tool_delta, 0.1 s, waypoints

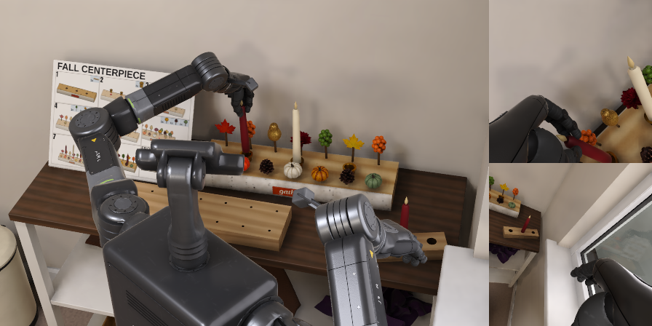R 161 987 908, 0 100 0, 72 0 69, 96, tips 15 -12 123, 21 106 124, 4 106 125, -13 107 122, -28 104 102. L -75 1223 1708, 4 100 8, -45 9 -89, 8, tips 14 -34 124, 24 -55 125, 6 -60 125, -10 -43 56, -22 -42 51. Base. Camera 1446, -4 63 77, 100 6 0

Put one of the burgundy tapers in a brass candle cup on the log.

R500500500500500500500t500500500i500500500r500500500 L499500500500500500492t501487496i498506498m500507497r500500500l501502501 B500500500
